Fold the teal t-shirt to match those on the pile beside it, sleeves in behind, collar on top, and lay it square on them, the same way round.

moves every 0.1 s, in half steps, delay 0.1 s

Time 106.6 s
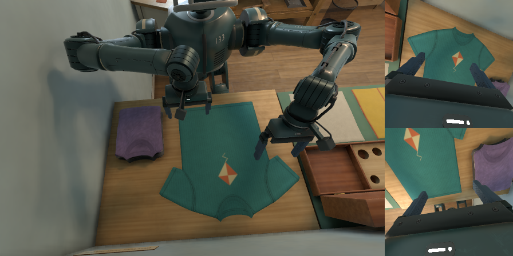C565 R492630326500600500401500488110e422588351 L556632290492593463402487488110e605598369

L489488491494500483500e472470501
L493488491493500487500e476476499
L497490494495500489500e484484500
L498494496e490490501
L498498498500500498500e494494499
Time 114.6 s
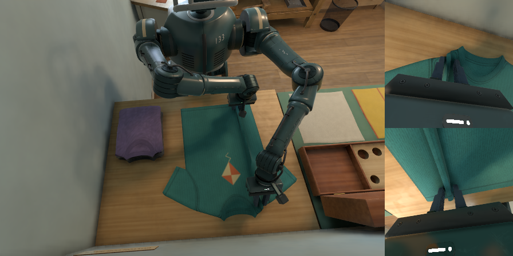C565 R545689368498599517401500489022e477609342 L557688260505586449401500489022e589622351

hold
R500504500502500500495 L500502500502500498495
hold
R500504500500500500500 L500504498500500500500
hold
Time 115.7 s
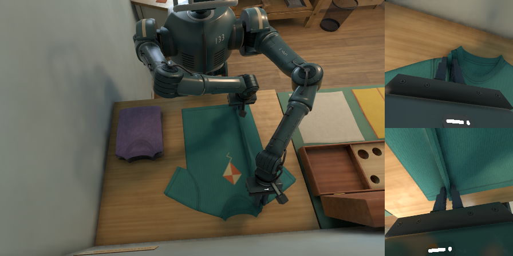C565 R545689368498599517401500489013e477609342 L557688260506586450401500489013e589622351

hold
R500504500
R500504500500500500497 L500502500500502500497
hold
R500504500500500500503 L500504498500500500503
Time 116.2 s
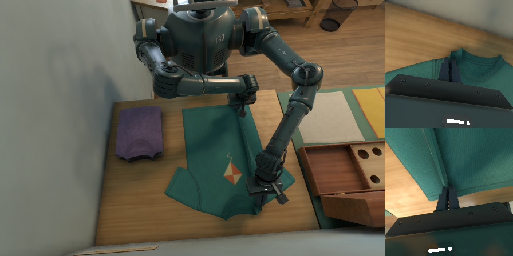C565 R545689368499599517401501489004e477610342 L557688260505586449401500490004e589622351

R500504500500500502495 L500504498500500500495
hold
hold
R498504500
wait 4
R496500500 L498498500
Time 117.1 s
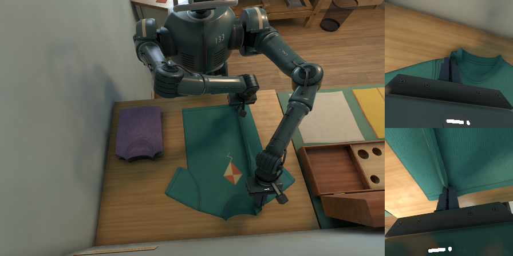C565 R545689368498599517401500489003e477609343 L557688260505586449401500490004e589622351

R494494499 L494492499
R490484499 L490484497
R486474500 L486476496
R482470500 L482468496e484480496
R482468498 L480466498
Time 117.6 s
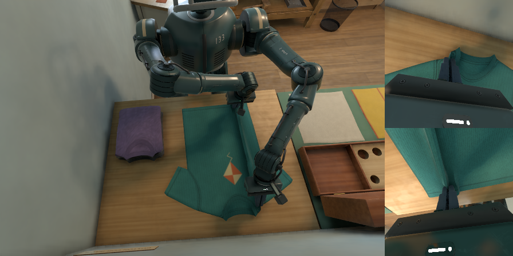C565 R542685368498599517401500489003e475607342 L554684260505586450401500490004e588621351

R482466498 L480464498
R482466498 L480466498
R482468500502500500500 L482468496
R486474498 L486474496
R490480499 L490480497
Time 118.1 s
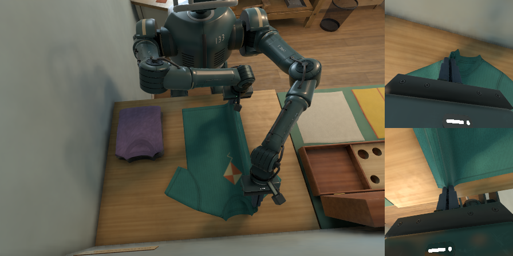C565 R538676367498598517401500489003e468603342 L549675259505586450401500490004e584616351

R492488501 L492488499
L496494500
R500498500
hold
hold
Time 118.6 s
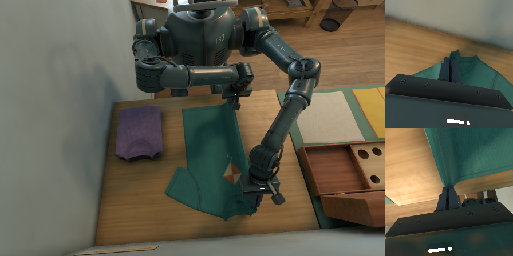C565 R536674367498598518401500489003e466601342 L548672259505586449401500490004e583615351

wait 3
R496498500 L496498500
R492494499 L492492499
R486486498 L484484498
R478478498 L478480498
R472474499 L472474497
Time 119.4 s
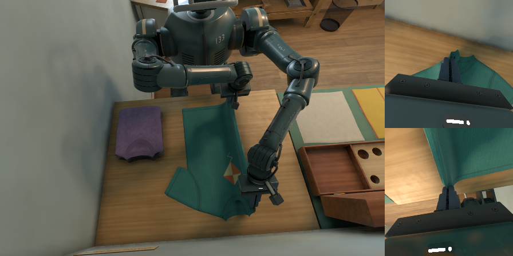C565 R534672367498598517401500489003e464600342 L545670259505586450401500490004e582614350

R468470496e465478504 L468470496
R464466498 L466466496
R462464498 L462462496
R460462497 L460460494e456480497
R460462495 L460460494e454484497
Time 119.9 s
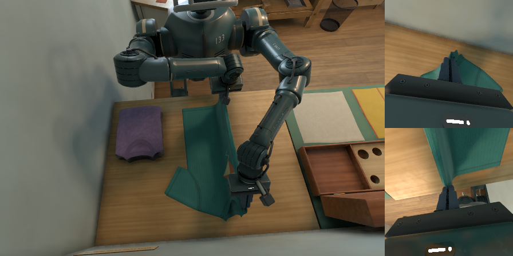C565 R524662366498598517401500489003e454595342 L536661258505586450401500490004e574612349

R460462496 L460460496
R462464498 L460464496
R464466498 L464464496
R466468498 L466466496
R472472497 L472472495
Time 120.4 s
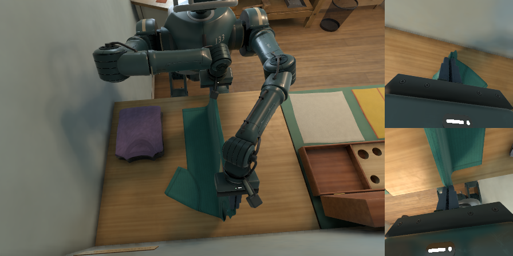C565 R514652365498598517401500489003e442592344 L525650257505586450401500490004e562609349

R476478497 L478478496
R484484498 L484484498
R490490499 L490490499
hold
hold
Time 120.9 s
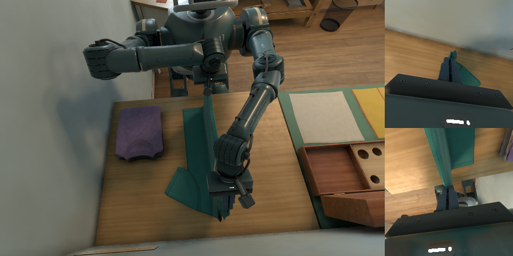C565 R509648364498598517401500489003e435591346 L520646256505586450400500490004e553609349

hold
L500500500
hold
hold
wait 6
R506504501 L506504501
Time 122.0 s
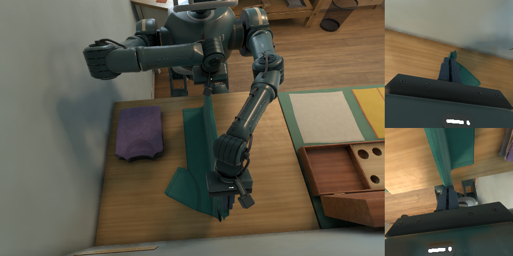C565 R509648364498598517401500489003e435591346 L520646256505586450401500490004e553609349

R514508502e514494502 L514508502
R520510502 L520510502
R522510502 L522510502
R522512502 L522512502
R524514503 L524514503
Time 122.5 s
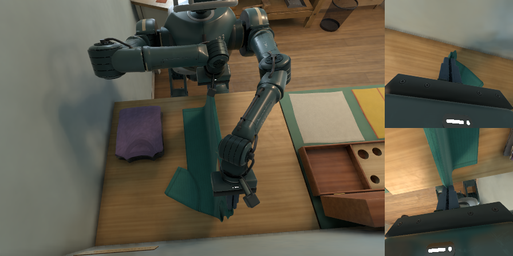C565 R513650365498598517401499489003e439590345 L524648256505586450401500490004e559608349

R526516503 L524516503
R524518505 L524518503
R524520503 L526520503e528496503
R526522503 L526522503500498502500
R528524503500500502500 L528524503500498504500
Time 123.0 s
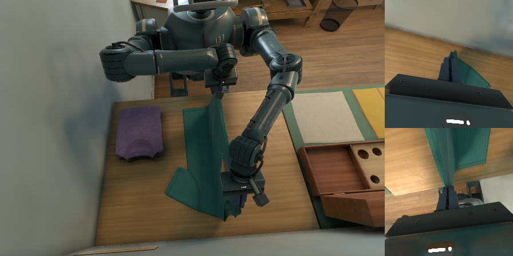C565 R519654366498598518401500489003e447592344 L531652257505586450401500490004e567608349

R528524503500500504500 L528526503499500506500
R528526503500500504500 L528528503499502508500
R526528503500500504500 L526528503499500508500
R526530503500500504500 L526528503501500508500
R526530503499500506500 L526530503501500510500
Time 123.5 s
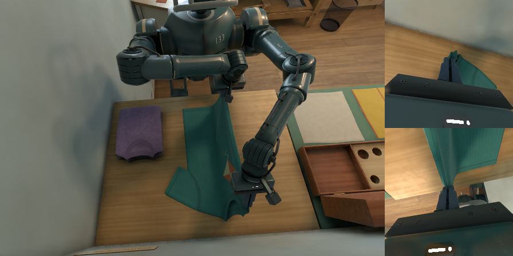C565 R527661366494598517401496489003e457594343 L538660258500586449401494490004e577610350

R526528503499500506500e542506507 L526530503499500510500
R526528503497500506500 L526528503499500510500
R526528503497500506500 L526528503499500512500
R526530503499500506500 L524530503498500514500
R524528503499500508500 L524530503498500514500e533514510
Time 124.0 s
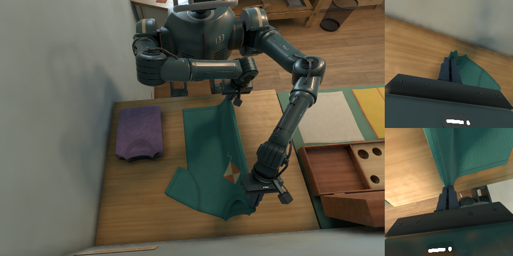C565 R534669367489598516401490490003e469597344 L546668259492585448402484490004e587615352

R522528502499500508500 L524528503498500514500
R522528502499500508500 L524526503498500516500
R522526502499500508500 L522526502498500516500
R522526502499500508500 L522526502498500514500
R520524502499500508500 L520524502499500512500
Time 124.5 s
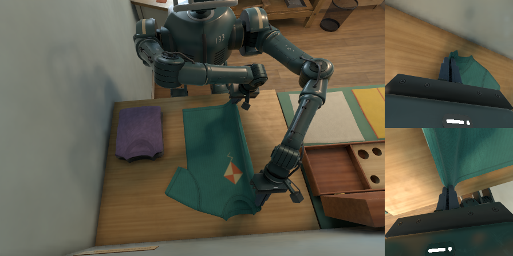C565 R541677368481597515402483490003e480603346 L552676259480583447405471490004e597621355

R520524502499500506500 L518524502499500510500
R518522502499500506500 L518522502499500510500
R516520504499498506500e522544498 L516520502499500510500
R516518504499498506500e515572488 L516518502499500508500
R514518504500498504500e508606481 L514516500499500506500
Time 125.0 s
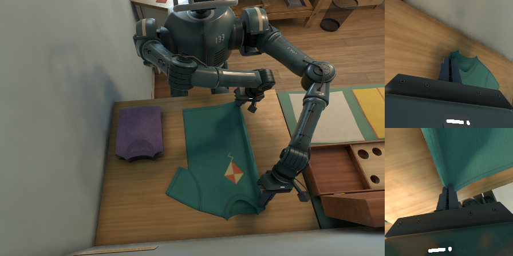C565 R546684369475596515403477489003e488610348 L557682260472580446408461490004e602627358

R510516501500502504500e502626484 L512514501499500506500
R504510496e503586492
Re502530502 L502502500
hold
hold
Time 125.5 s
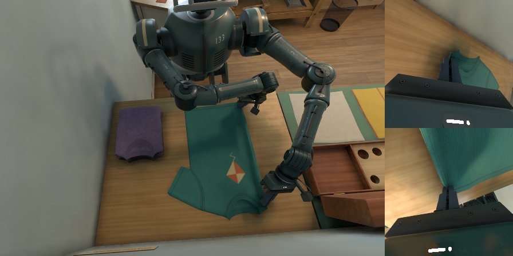C565 R548687368473595515404474490003e489632346 L560685260469578446410458491004e604630359

hold
hold
hold
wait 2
R500500500500500500527 L500500500500500500527
hold
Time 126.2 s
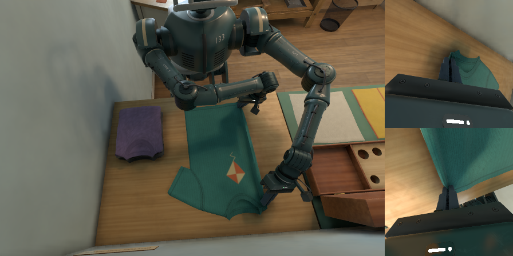C565 R548687368473595515404474490003e489632346 L560685260469578446410458491004e604629359

hold
hold
hold
hold
hold
R506496503500500496500 L506494501
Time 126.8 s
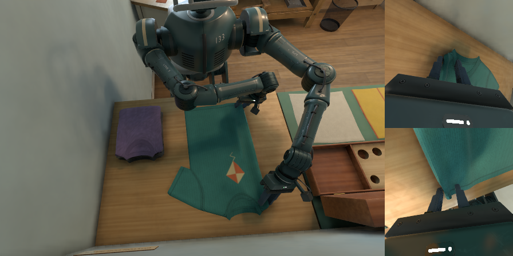C565 R548687368473595515404474490030e489632346 L560685260469578446410458491031e604629359

R514488504501500490504 L516486502500500500504
R516484502502500486500 L520482502
R516486502502500486504 L516486502
R516486500502500486500 L516488502
R516486502502500486505 L518486500500500500506
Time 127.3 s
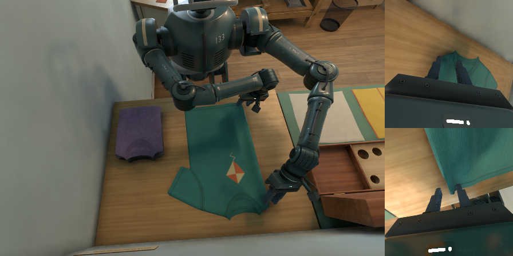C565 R552683369483597516402484490036e488632345 L564682261469578446410458491035e606629360

R512480501501500488500 L512480501500500496500
R504472500501500490504 L504472500501500488505
R500466500501500490500 L498466502502500484500
R500466500501500492500 L498466502502500484500
R500478500501500494500 L502478500501500488500
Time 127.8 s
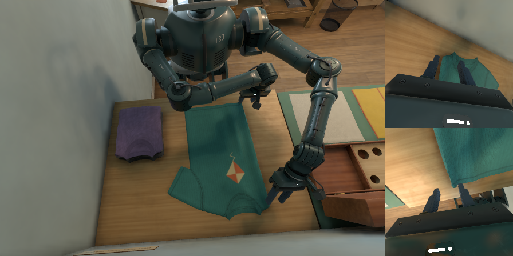C565 R554676369493598517401495489045e485629343 L565674261476581447406466490046e606624360

R500492500
hold
hold
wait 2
R494502499 L492500499
R484502500 L484500498500500498500e489490495
